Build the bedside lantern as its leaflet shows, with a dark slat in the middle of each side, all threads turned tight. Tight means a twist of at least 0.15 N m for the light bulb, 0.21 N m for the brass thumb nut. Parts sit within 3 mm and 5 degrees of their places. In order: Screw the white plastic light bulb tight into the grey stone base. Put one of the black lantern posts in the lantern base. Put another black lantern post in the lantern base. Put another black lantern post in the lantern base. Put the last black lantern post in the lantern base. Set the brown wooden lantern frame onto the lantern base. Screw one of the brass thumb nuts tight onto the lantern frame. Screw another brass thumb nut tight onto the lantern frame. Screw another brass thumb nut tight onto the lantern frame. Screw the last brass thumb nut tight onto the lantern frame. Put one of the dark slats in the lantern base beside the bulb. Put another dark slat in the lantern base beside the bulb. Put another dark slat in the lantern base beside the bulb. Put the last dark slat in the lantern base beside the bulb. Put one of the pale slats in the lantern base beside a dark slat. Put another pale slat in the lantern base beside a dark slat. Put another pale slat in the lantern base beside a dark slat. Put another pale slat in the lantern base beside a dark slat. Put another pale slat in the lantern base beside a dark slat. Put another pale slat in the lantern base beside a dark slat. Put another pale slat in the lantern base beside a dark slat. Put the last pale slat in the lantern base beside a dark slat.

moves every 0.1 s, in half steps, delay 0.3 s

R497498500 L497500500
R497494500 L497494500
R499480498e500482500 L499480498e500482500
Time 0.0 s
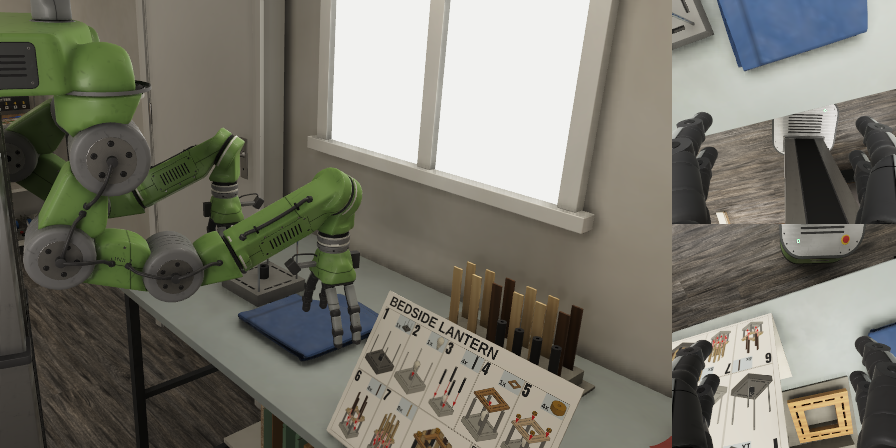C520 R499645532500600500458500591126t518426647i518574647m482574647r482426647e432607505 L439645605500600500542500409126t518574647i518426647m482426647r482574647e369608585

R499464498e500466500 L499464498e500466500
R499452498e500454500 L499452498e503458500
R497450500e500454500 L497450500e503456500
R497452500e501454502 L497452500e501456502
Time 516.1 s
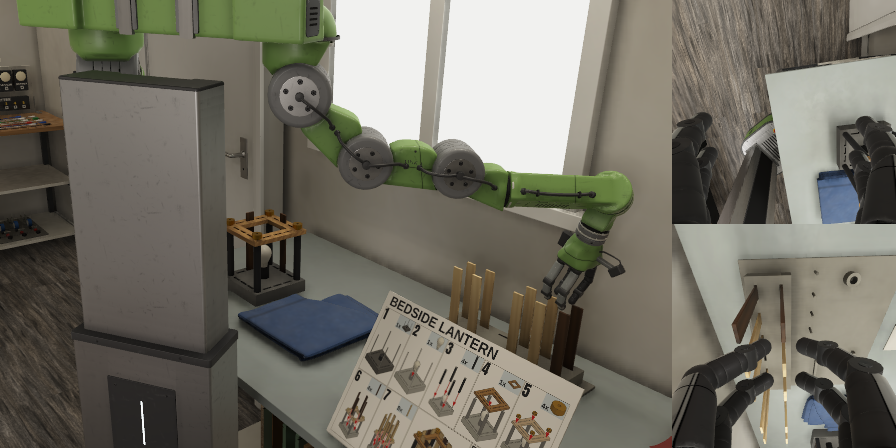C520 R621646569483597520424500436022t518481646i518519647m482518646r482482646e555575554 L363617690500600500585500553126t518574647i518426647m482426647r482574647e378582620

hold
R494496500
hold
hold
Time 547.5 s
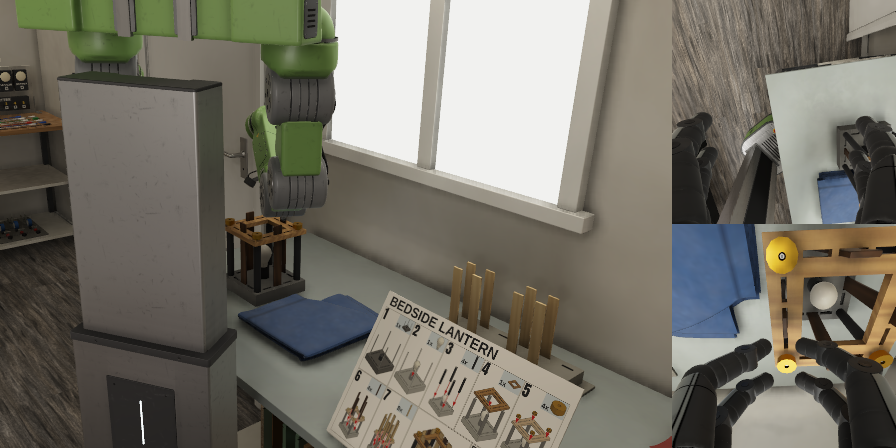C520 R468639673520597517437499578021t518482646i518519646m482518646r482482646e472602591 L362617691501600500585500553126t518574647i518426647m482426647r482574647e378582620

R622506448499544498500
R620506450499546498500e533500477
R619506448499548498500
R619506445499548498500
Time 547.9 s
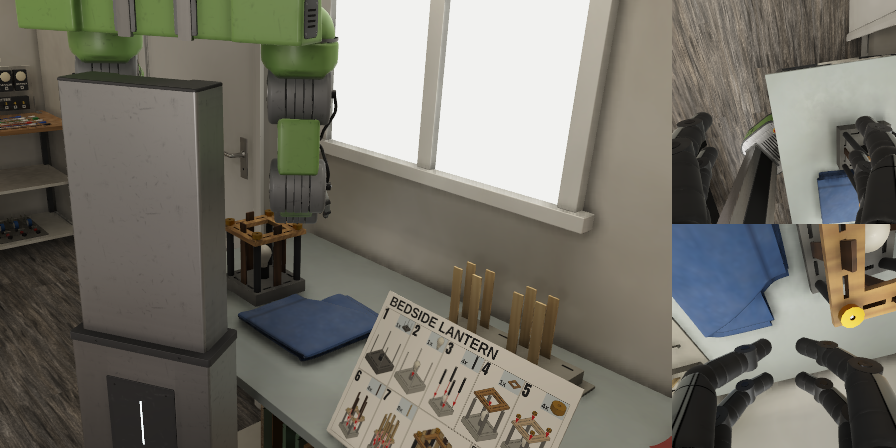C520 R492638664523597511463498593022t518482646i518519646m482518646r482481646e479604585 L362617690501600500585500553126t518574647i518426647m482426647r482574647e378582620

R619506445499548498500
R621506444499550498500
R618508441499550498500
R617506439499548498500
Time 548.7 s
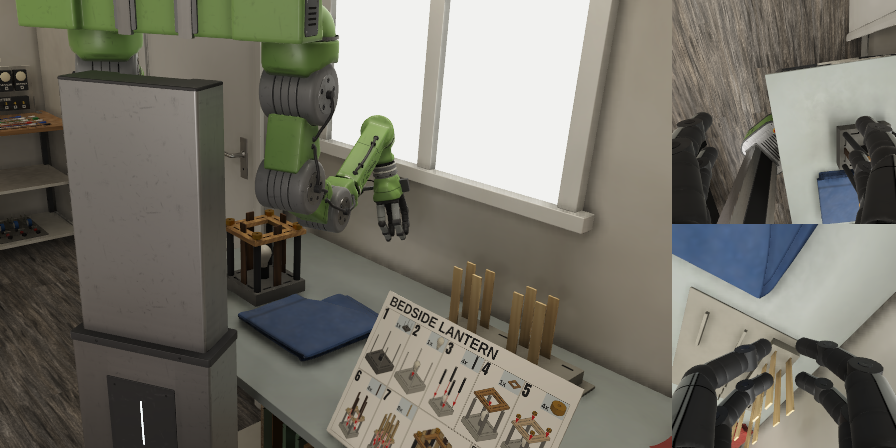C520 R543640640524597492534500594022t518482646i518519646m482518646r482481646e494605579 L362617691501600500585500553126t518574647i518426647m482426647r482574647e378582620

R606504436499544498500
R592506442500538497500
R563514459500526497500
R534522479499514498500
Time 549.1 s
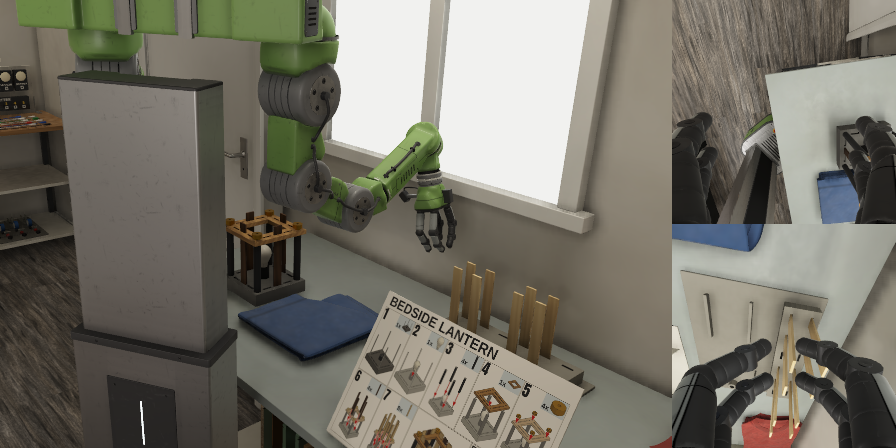C520 R570642624518597482567501574022t518482646i518519646m482518646r482481646e508603580 L362617691501600500585500553126t518574647i518426647m482426647r482574647e378582620

R513516491
hold
R497498500502500499500
hold
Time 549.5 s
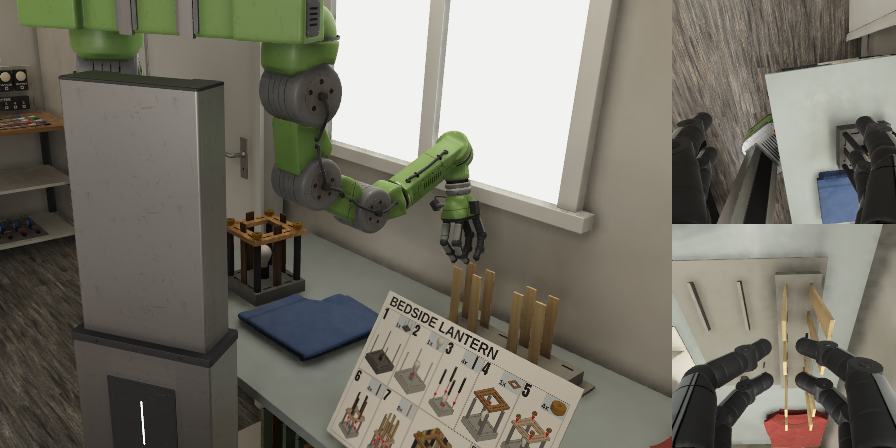C520 R579646618516597479577501564022t518482646i518519646m482518646r482481646e513604580 L363617690500600500585500553126t518574647i518426647m482426647r482574647e378582620

R499500498
R500514497
R499526498502500499500
R497530497503500497500
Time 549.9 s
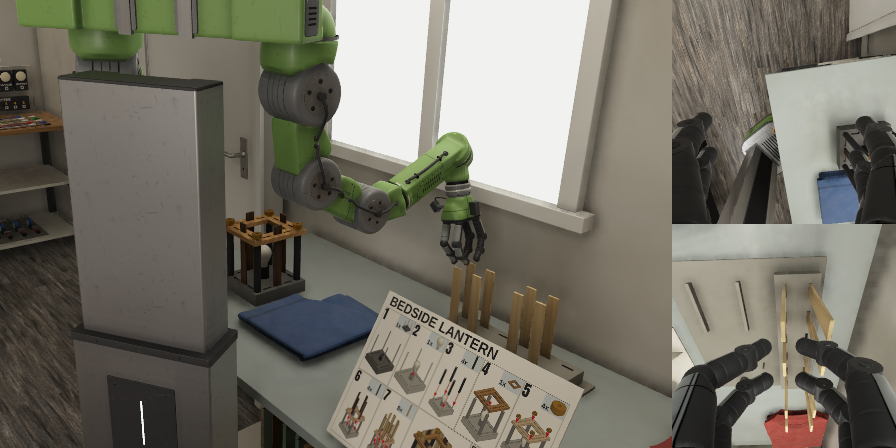C520 R579646618517597480577500564022t518482646i518519646m482518646r482481646e513604580 L362617690501600500585500553126t518574647i518426647m482426647r482574647e378582620

R497526497
R497516497
hold
hold
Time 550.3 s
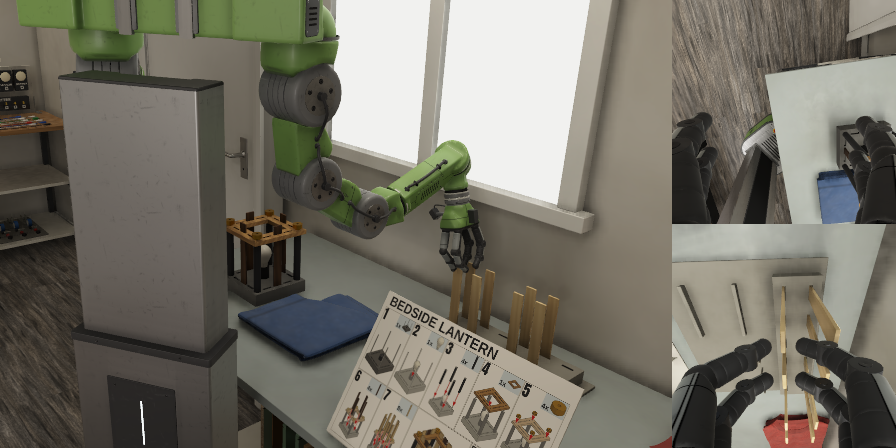C520 R579651618518597481577499564022t518482646i518519646m482518646r482481646e512607579 L363617691500600500585500553126t518574647i518426647m482426647r482574647e378582620

hold
hold
hold
R499500498
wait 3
Rt500504500i500496500m500496500r500505500
hold
Rt500504500i500496500
Rt500504500i500495500m500496500r500505500
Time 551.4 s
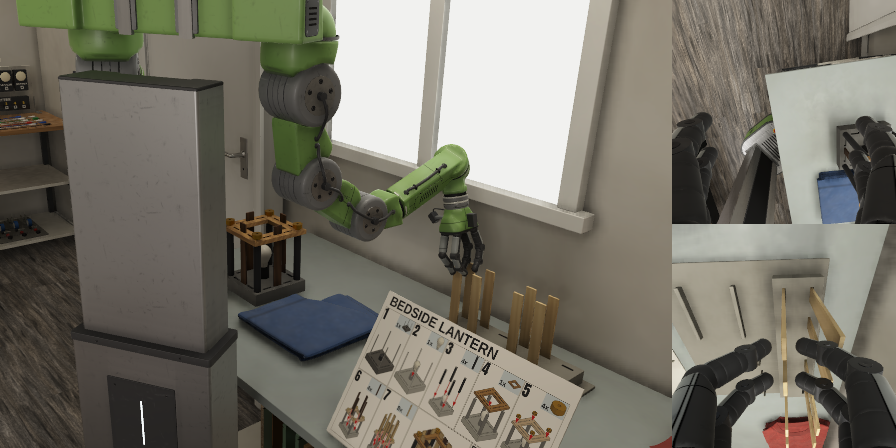C520 R579653618518597481577498564021t518482646i518519646m482518646r482481646e512608579 L362617691501600500585500553126t518574647i518426647m482426647r482574647e378582620

Rt500504500m500496500r500505500
Rt500504500i500495500m500496500r500505500
Rt500504500i500495500m500496500r500505500
Rt500504500i500495500m500496500r500505500
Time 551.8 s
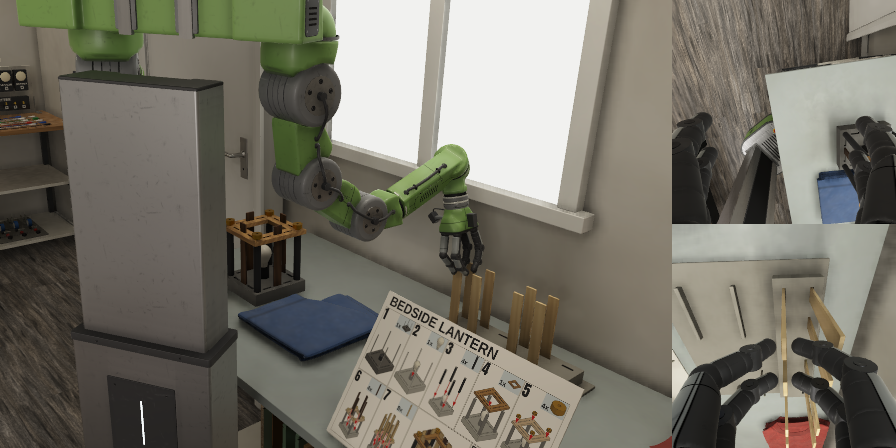C520 R579653618518597481577498564011t518487646i518514646m482514646r482487647e512608579 L363617691501600500585500553126t518574647i518426647m482426647r482574647e378582620

Rt500504500i500495500m500496500r500505500
Rt500499500i500500499m500496500
Ri500500499m500496500
Rt500510495i500485493m500487494r500513493
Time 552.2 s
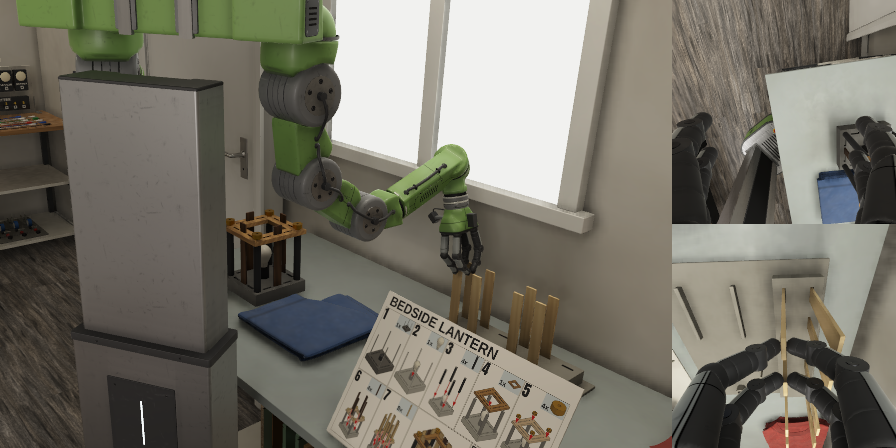C520 R579653618518597481577498564003t518491647i518510647m482509646r482493647e512608579 L362617691501600500585500553126t518574647i518426647m482426647r482574647e378582620

Rt500520490i500471485m500475485r500527484
Rt500527484i500463475m500466475r500536473
Rt500526485i500464476r500535475
R499494498m500467477
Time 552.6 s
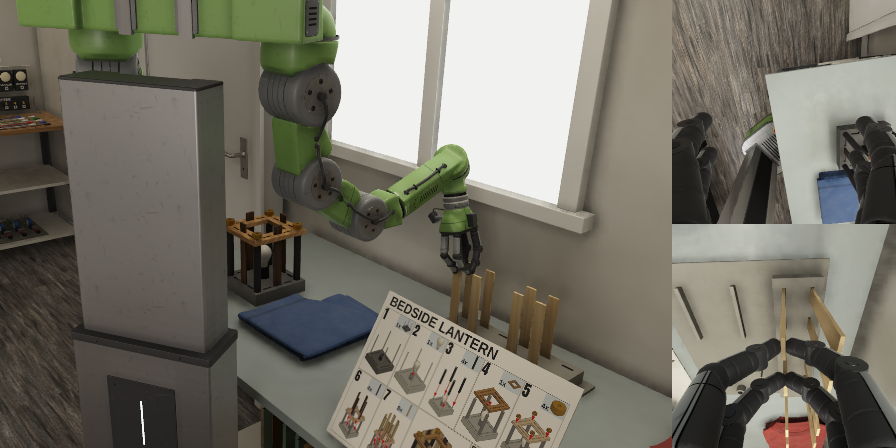C520 R579653618518597481577498564000t518492646i518508646m482506646r482495646e512608579 L363617691501600500585500553126t518574647i518426647m482426647r482574647e378582620

R499480498
R499458498
R499428498
R499398498
R499380498
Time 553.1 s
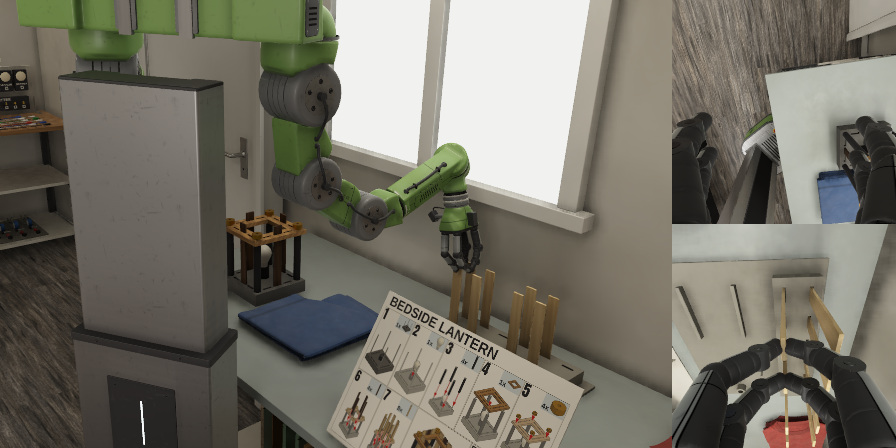C520 R579650618518597481577498564000t518493646i518507646m482505645r482496646e512606579 L363617691500600500585500553126t518574647i518426647m482426647r482574647e378582620

R499370498500500500500
R499366498
R496366501498498501500
R478388524498490501500
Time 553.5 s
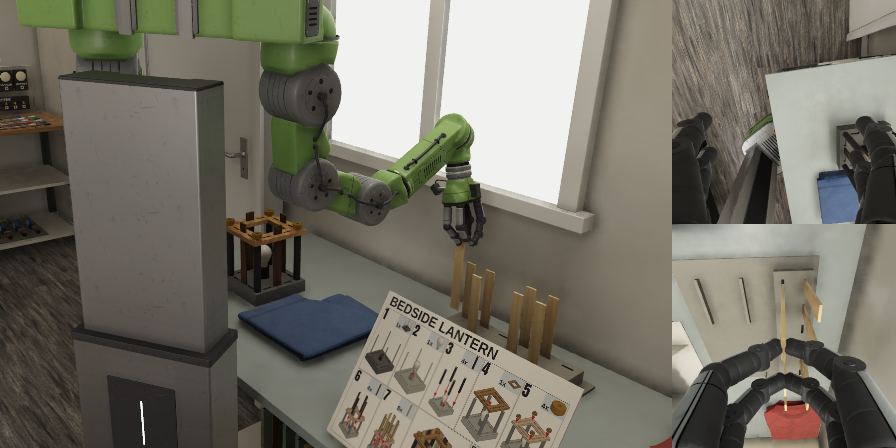C520 R579631618518597482576498564000t518493646i518507646m482505645r482496646e514598581 L363617691500600500585500553126t518574647i518426647m482426647r482574647e378582620

R450426559500476500500
R431462585500464500500
R421484599500460500500
R416496598500458500500
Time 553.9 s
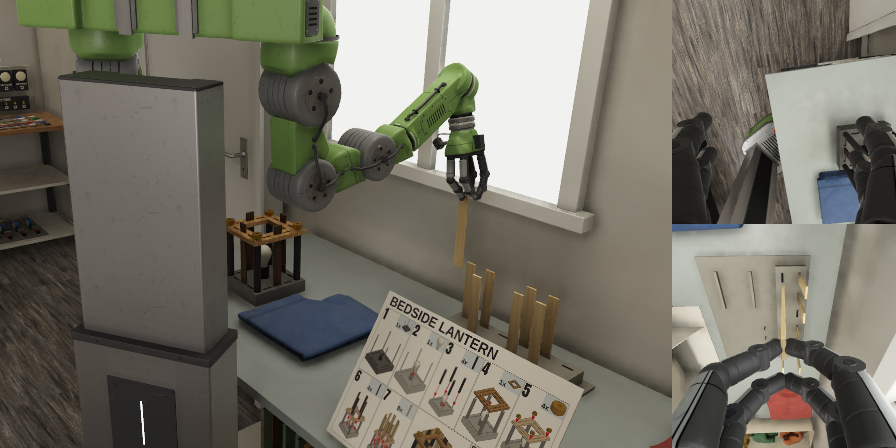C520 R577604620519597482574498567000t518493646i518507646m482505645r482496646e514574583 L363617690500600500585500553126t518574647i518426647m482426647r482574647e378582620

R409500594500458500500
R404500585501458502500
R398498577501458502500
R391498567501458502500
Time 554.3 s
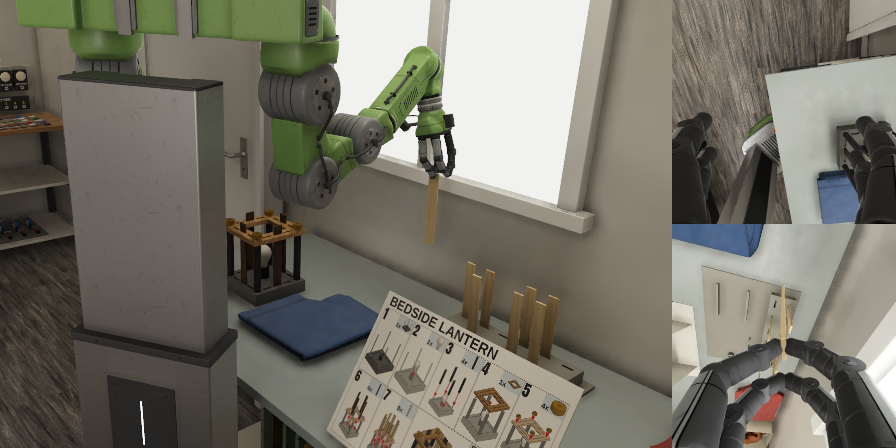C520 R558600644524596488548499587000t518493646i518507646m482505645r482496646e505570592 L362617691500600500585500553126t518574647i518426647m482426647r482574647e378582620

R386498561501458502500
R382500553500458503500
R381500549500460503500
R381500549501460502500
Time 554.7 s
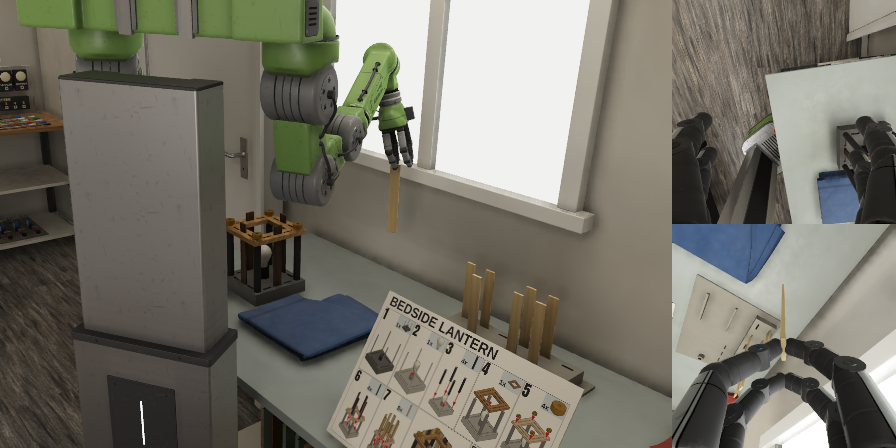C520 R539599659526596495522499597000t518493646i518507646m482505645r482496646e498571596 L362617691500600500585500553126t518574647i518426647m482426647r482574647e378582620

R384500552501462502500
R384498555500464500500
R384498555500466500500
R387498555501466502500
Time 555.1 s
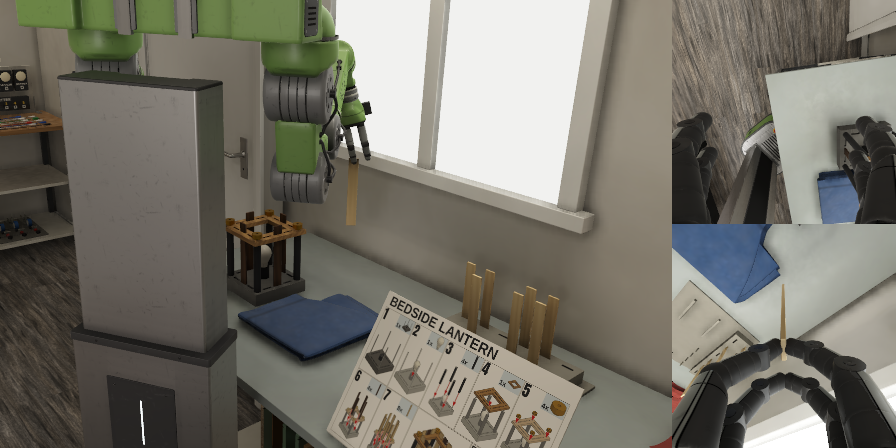C520 R513600672526597503492499600000t518493646i518507646m482505645r482496646e488572600 L362617691501600500585500553126t518574647i518426647m482426647r482574647e378582620

R386498558501468502500
R388498559501468502500
R389498561501468502500
R392498558503470503500
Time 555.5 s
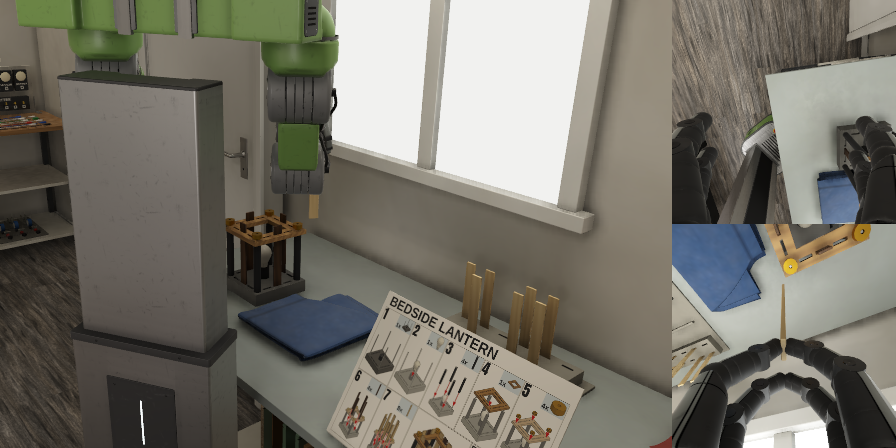C520 R487600685525597509466500594000t518493646i518507646m482505645r482496646e477571609 L362617691500600500585500553126t518574647i518426647m482426647r482574647e378582620

R399500555503472503500
R425510541501476502500
R459524522501486502500
R487526506
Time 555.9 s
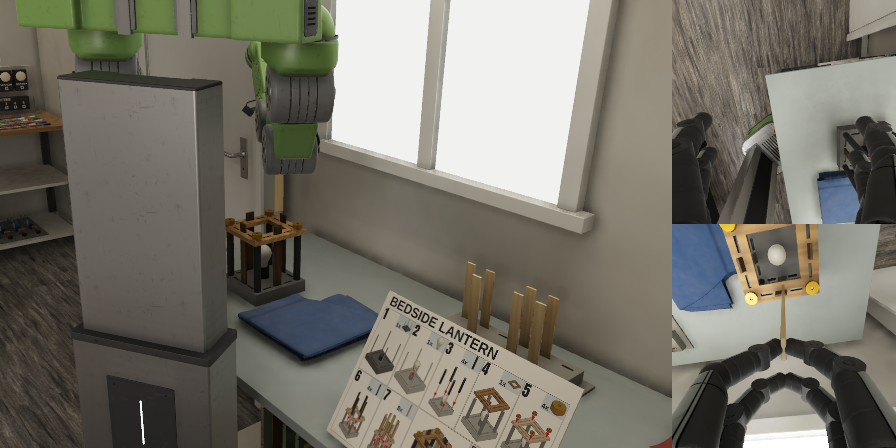C520 R459600700521597514443501582000t518493646i518507646m482505645r482496646e462566622 L362617691501600500585500553126t518574647i518426647m482426647r482574647e378582620

R502512499504498502500
hold
hold
hold
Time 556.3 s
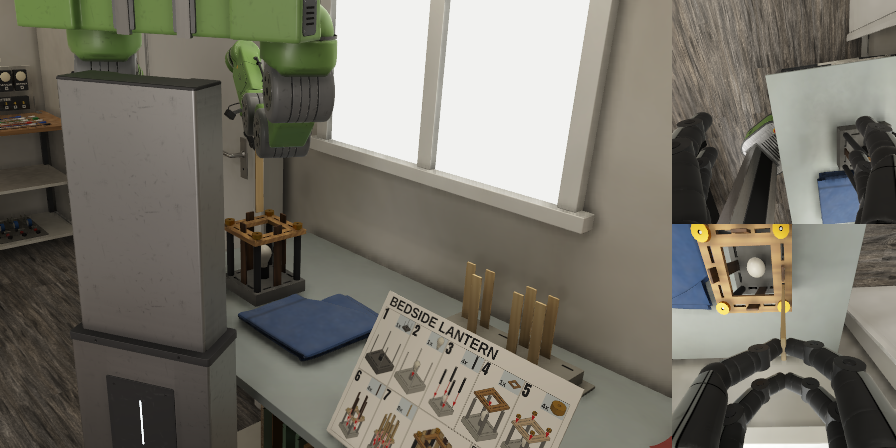C520 R450604705520597515436501577000t518493646i518507646m482505645r482496646e460566624 L362617691501600500585500553126t518574647i518426647m482426647r482574647e378582620

hold
hold
R505498496
hold
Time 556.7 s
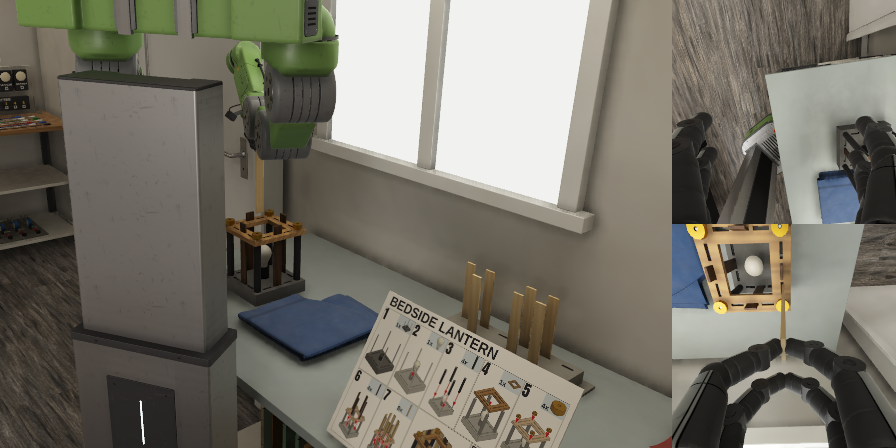C520 R450605705519597517435500576000t518493646i518507646m482505645r482496646e460567624 L362617691501600500585500553126t518574647i518426647m482426647r482574647e378582620

hold
hold
hold
hold
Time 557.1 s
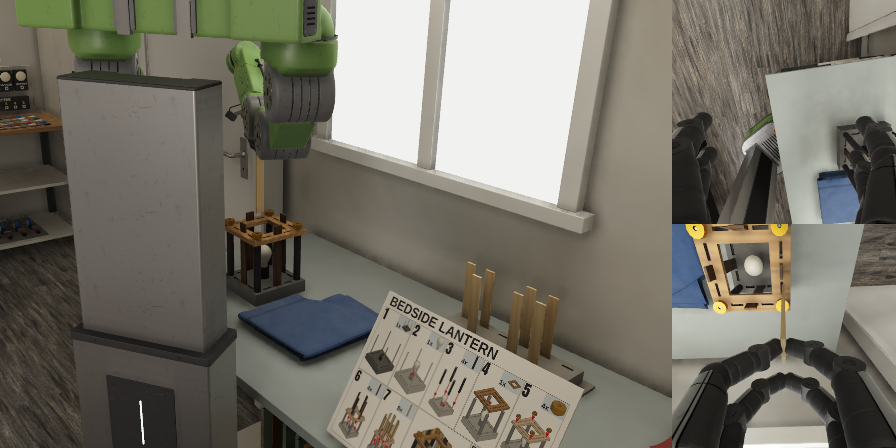C520 R451605706519597517435500576000t518493646i518507646m482505645r482496646e460567624 L362617691501600500585500553126t518574647i518426647m482426647r482574647e378582620

R502502496
R503506495
R503510495
R502508496497500500500
R502508496
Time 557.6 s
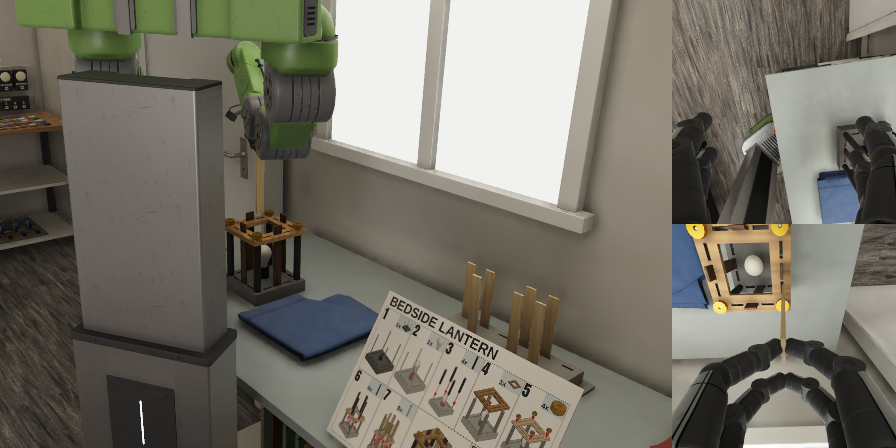C520 R451605705519597517435500576000t518493646i518507646m482505645r482496646e460568624 L362617691501600500585500553126t518574647i518426647m482426647r482574647e378582620

R502508496500500500500
R502508496
R502508496
R500508494
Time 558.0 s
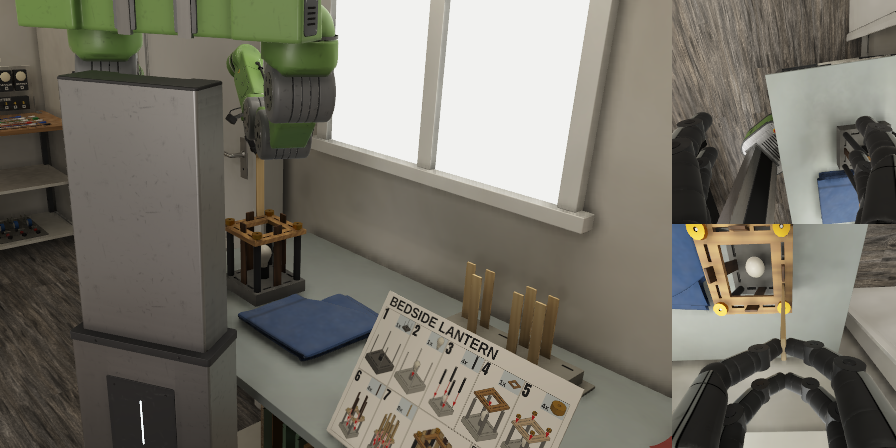C520 R451607705520597516435501576000t518493646i518507646m482505645r482496646e460568624 L362617691501600500585500553126t518574647i518426647m482426647r482574647e378582620

R502508493
R502504496
hold
hold
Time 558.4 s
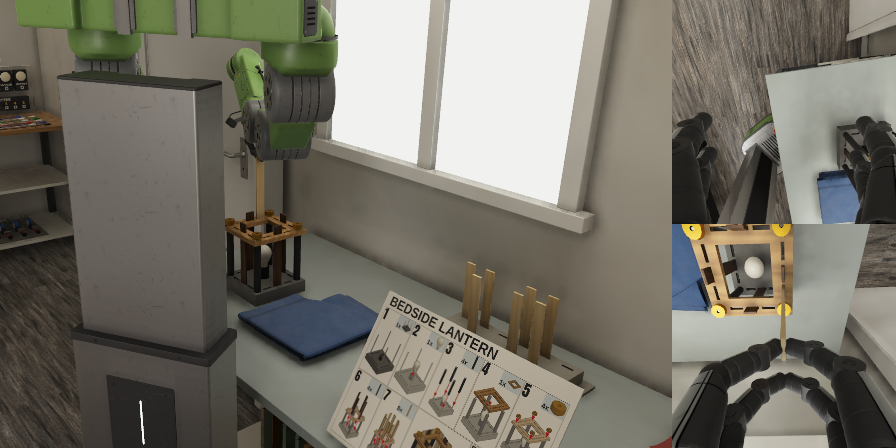C520 R451609705520597516435501576000t518493646i518507646m482505645r482496646e460570624 L362617691501600500585500553126t518574647i518426647m482426647r482574647e378582620

hold
R503522495
R503548495
R505570496
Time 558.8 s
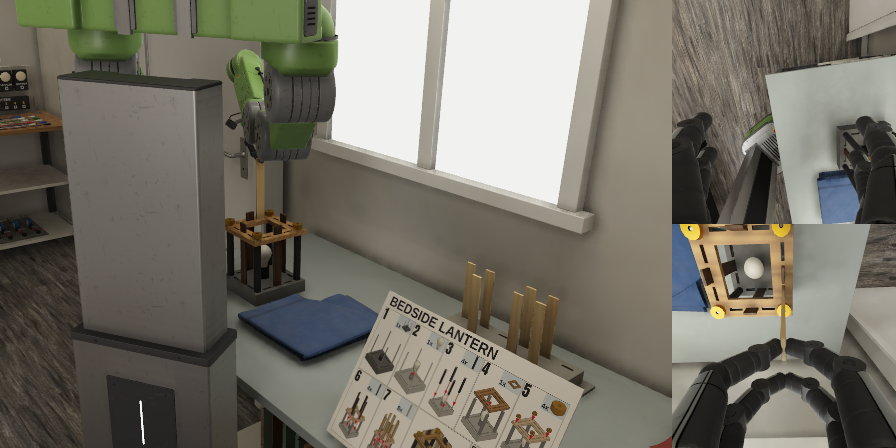C520 R451610705520597516435501576000t518493646i518507646m482505645r482496646e460570624 L362617691501600500585500553126t518574647i518426647m482426647r482574647e378582620

R503580497
R502584496
R500580494
R500564494
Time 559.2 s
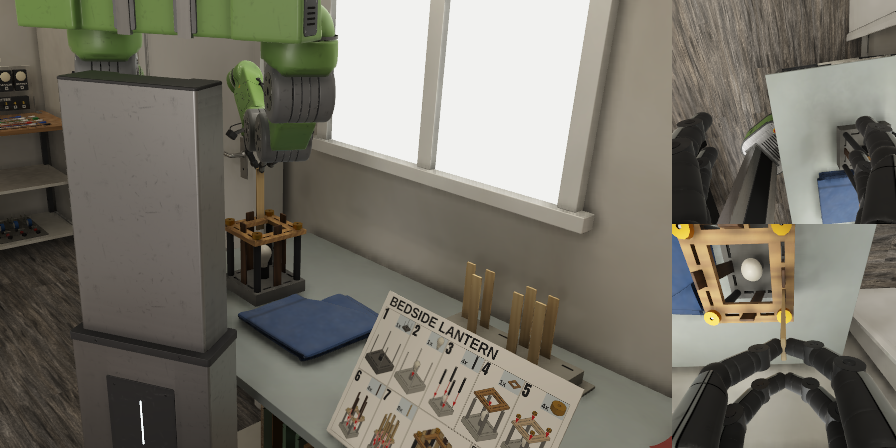C520 R451619705520597516435501576000t518493646i518507646m482505645r482496646e460575623 L362617691501600500585500553126t518574647i518426647m482426647r482574647e378582620

R500550494
R502542496
R502540496
R502530496
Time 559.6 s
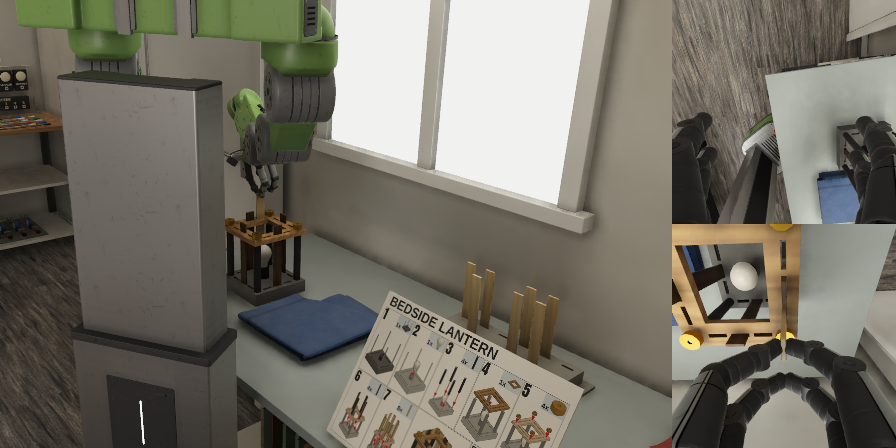C520 R451637705520597515435501576000t518493646i518507646m482505645r482496646e461582621 L362617691501600500585500553126t518574647i518426647m482426647r482574647e378582620

R502518496
R502512496
R502510496
R502506496
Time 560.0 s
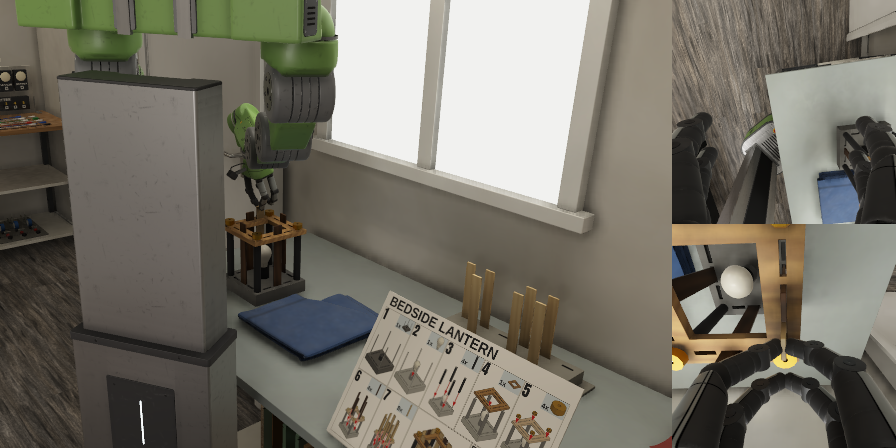C520 R451646705520597516435501576000t518493646i518507646m482505645r482496646e461584621 L362617691501600500585500553126t518574647i518426647m482426647r482574647e378582620

hold
hold
Rt500519490i500471483m500474484r500527483
Rt500507497i500489496m500491496r500510496
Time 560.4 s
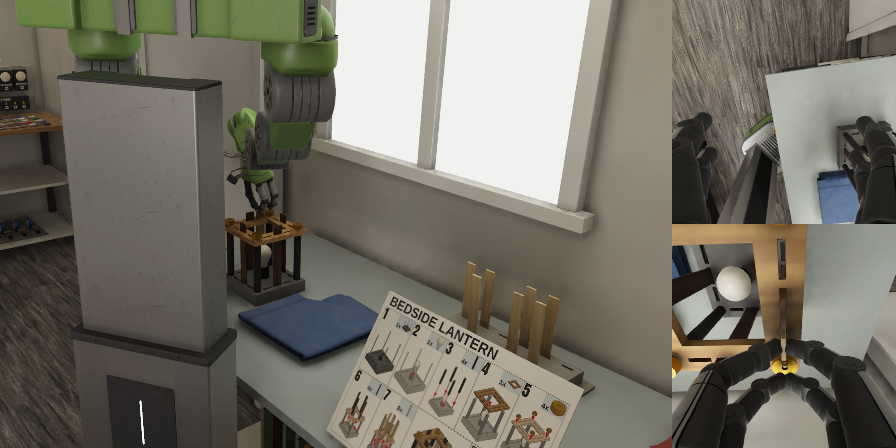C520 R451648705520597516435501576000t518493646i518507646m482505645r482496646e461585621 L362617691501600500585500553126t518574647i518426647m482426647r482574647e378582620

Rt500499500i500501500m500501500r500499500
Rt500499500i500501500m500501500r500499500
Rt500499499i500502499m500501499r500498499
Rt500498499i500502499m500501499r500498499
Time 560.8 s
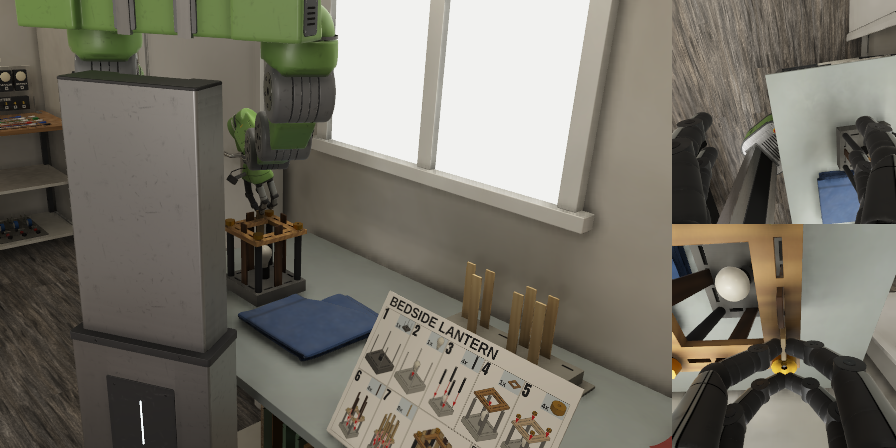C520 R451648705520597516435501576000t518492646i518507646m482506646r482496646e461585621 L362617691501600500585500553126t518574647i518426647m482426647r482574647e378582620

Rt500495500i500504500m500504500r500494500
Rt500495501i500504501m500505501r500493501
Rt500497501m500505501
hold
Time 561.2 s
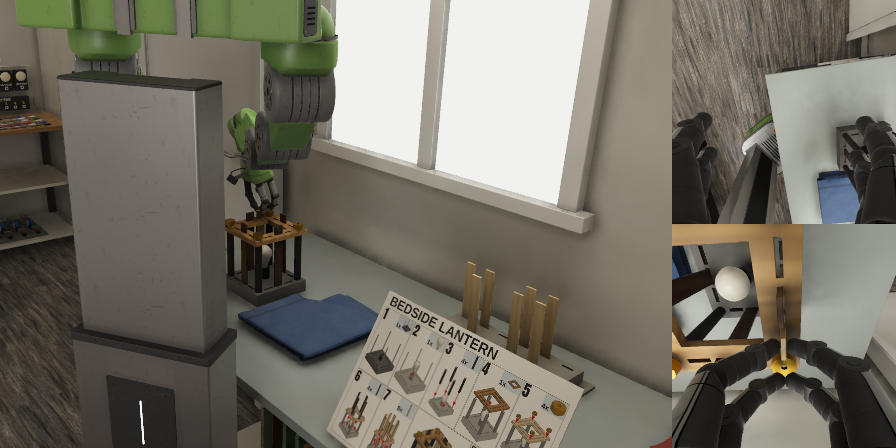C520 R451648705520597516435501576005t518490646i518510646m482508645r482493646e461585621 L362617691501600500585500553126t518574647i518426647m482426647r482574647e378582620

Ri500501500
Rr500499500
hold
Rm500501500
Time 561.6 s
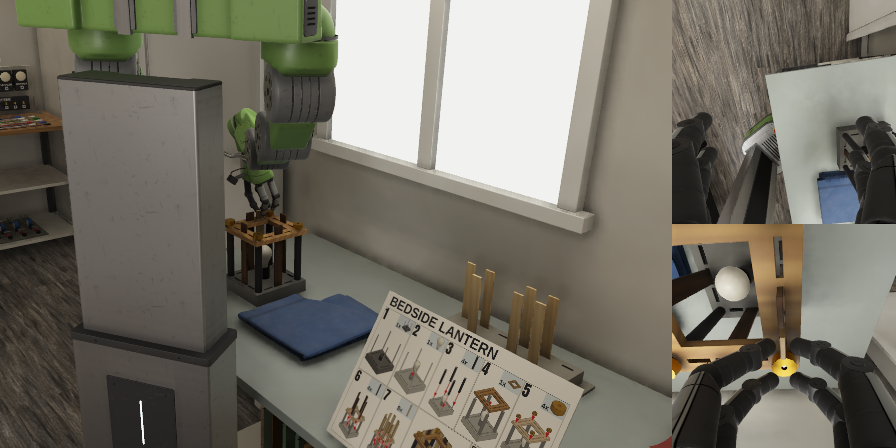C520 R451648705520597516435501576013t518485647i518514647m482514646r482486647e461585621 L362617691501600500585500553126t518574647i518426647m482426647r482574647e378582620

hold
R502496496t500498500i500503500m500503500r500497500
R502486496t500496500i500505500m500505500r500495500
R502472496t500496500
R503458495
R512450492500498500500
R546460477500488500500
R583474458500476500500
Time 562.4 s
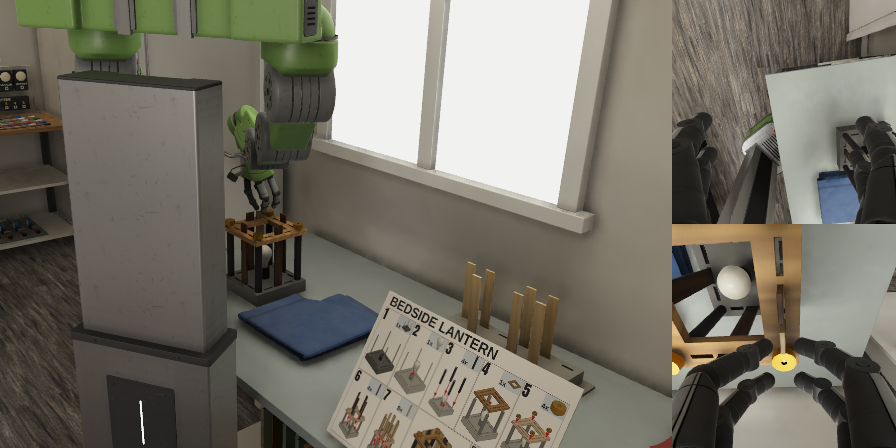C520 R451646705520597516435501576020t518482647i518518647m482518646r482482647e461585620 L362617691501600500585500553126t518574647i518426647m482426647r482574647e378582620

R608492444500470500500
R618500441500468500500
R620504440499468498500
R618504441499468498500
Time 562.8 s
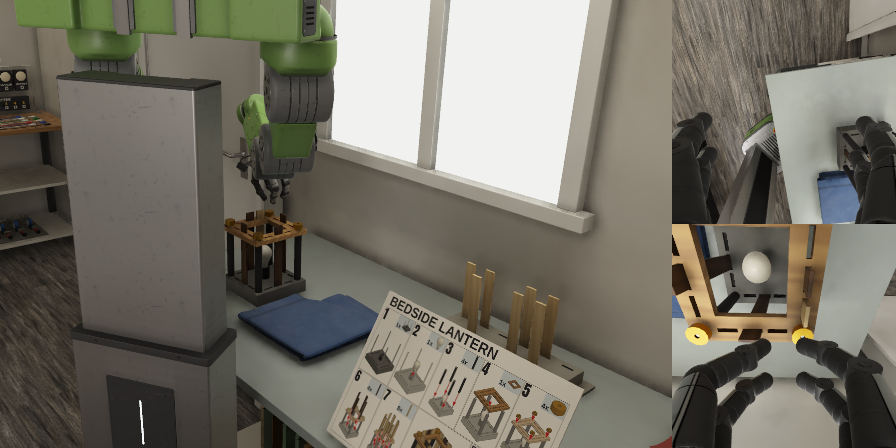C520 R460637701518597518428500570022t518481647i518519647m482519646r482481647e467591615 L362617691501600499585500553126t518574647i518426647m482426647r482574647e378582620

R615506441499466498500
R617506439499466498500
R617506437499464498500
R616506435499462498500
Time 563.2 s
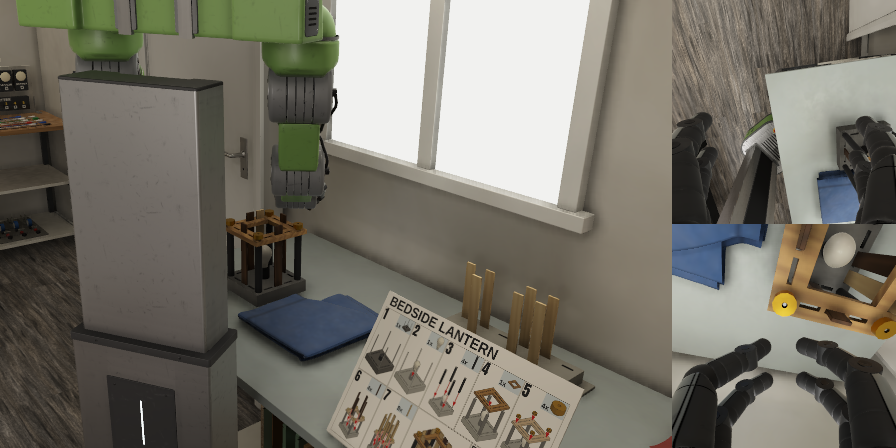C520 R485638688513597523414499551022t518481647i518519647m482519646r482481647e480602601 L363617690501600500585500553126t518574647i518426647m482426647r482574647e378582620

R612506433499462498500
R610504432500462500500
R610504432500460500500
R610504432499460498500
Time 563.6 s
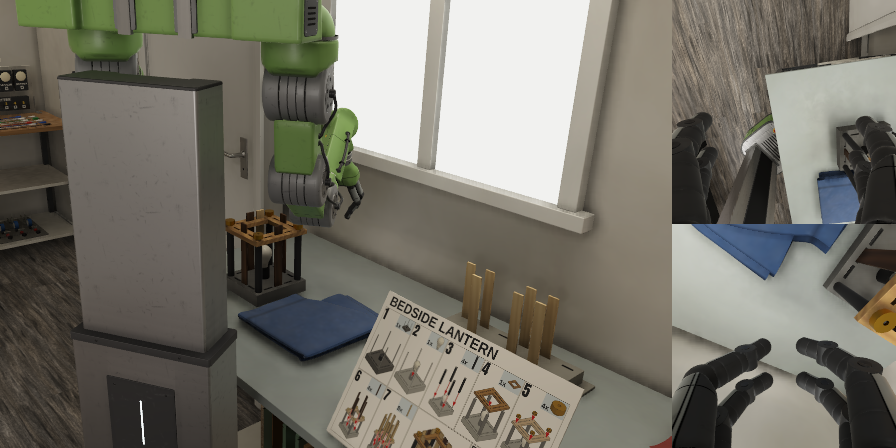C520 R512639674505597525402500522022t518481647i518519647m482519646r482481647e492608587 L362617691501600500585500553126t518574647i518426647m482426647r482574647e378582620

R609506433499458498500
R609506433499458498500
R610504435500460497500
R611504436500460497500
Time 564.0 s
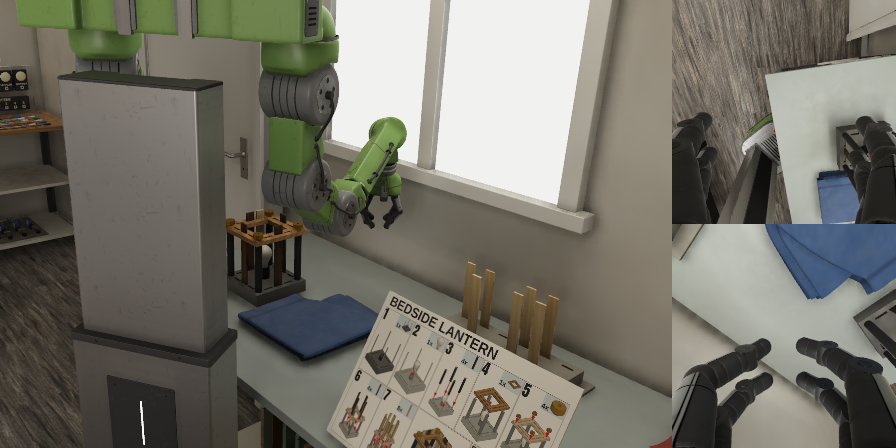C520 R533640661498597526400500496022t518481647i518519647m482519646r482481647e499607582 L362617690501600500585500553126t518574647i518426647m482426647r482574647e378582620

R611504439499458498500
R611504439499458498500
R604504443500462500500
R590504449502466499500e565454502 Le500502503
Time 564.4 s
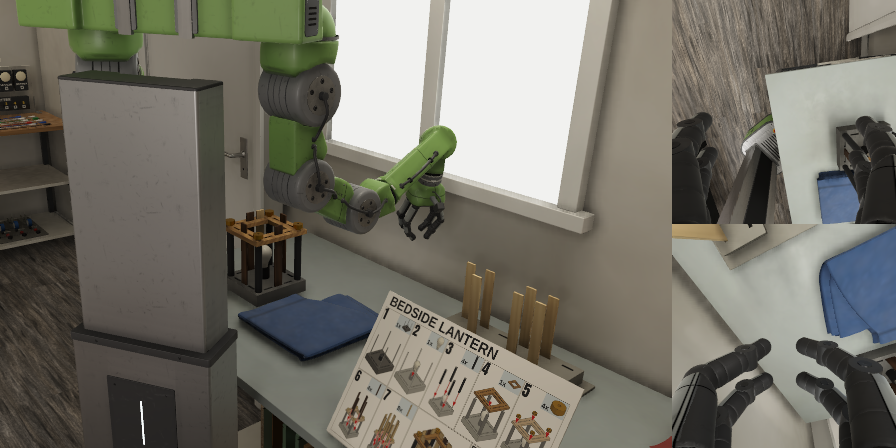C520 R557641647491597525406500465022t518481647i518519647m482519646r482481647e510603579 L362617691501600500585500553126t518574647i518426647m482426647r482574647e378582620

R561512464500476497500
R533520480499488496500
R509516492
hold
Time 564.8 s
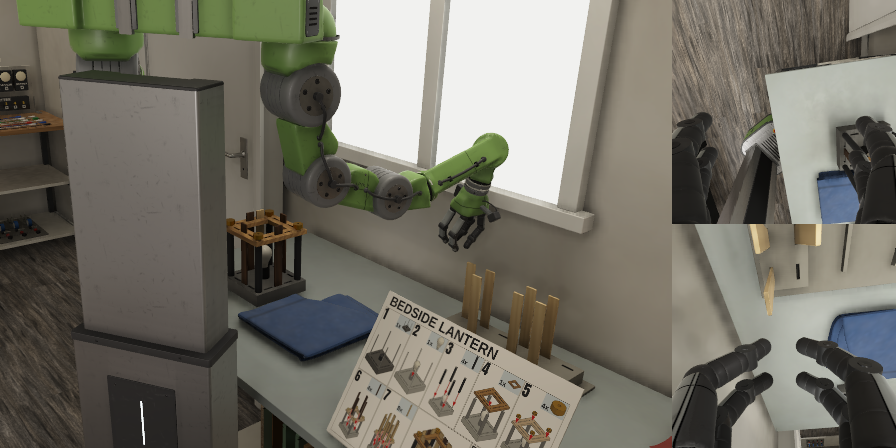C520 R581643633483596521421499438022t518481647i518519647m482519646r482481647e528593580 L363617691500600500585500553126t518574647i518426647m482426647r482574647e378582620

R497498500
R497498500500500500500
hold
R499502498e503512503
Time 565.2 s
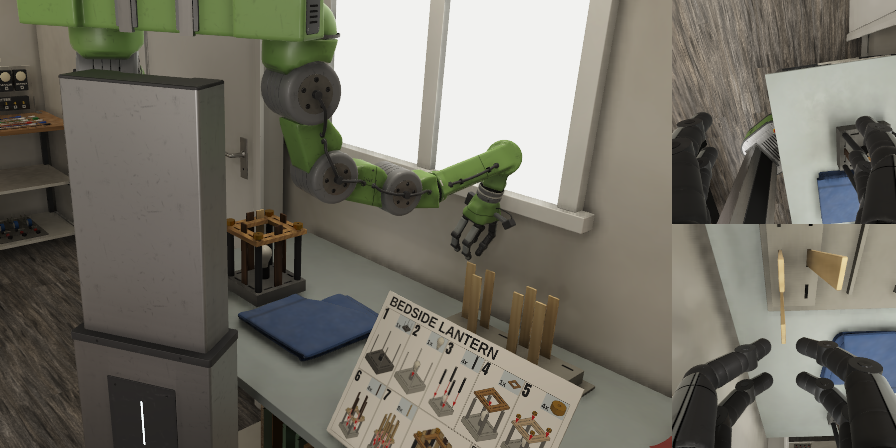C520 R584646632483597520423500436022t518481647i518519647m482519646r482481647e528593580 L363617690500600500585500553126t518574647i518426647m482426647r482574647e378582620

R499514498502500499500e500520503
R497526500e496518498
R497528500502500499500e494512500
R496526498e493510498
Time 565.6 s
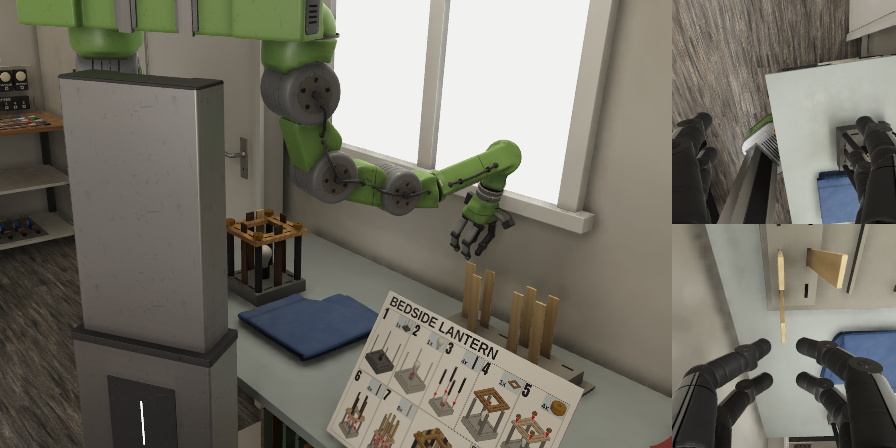C520 R584646632483597520423500436022t518481647i518519647m482519646r482481647e528594580 L363617690500600500585500553126t518574647i518426647m482426647r482574647e378582620

R496514498502500499500
hold
hold
hold
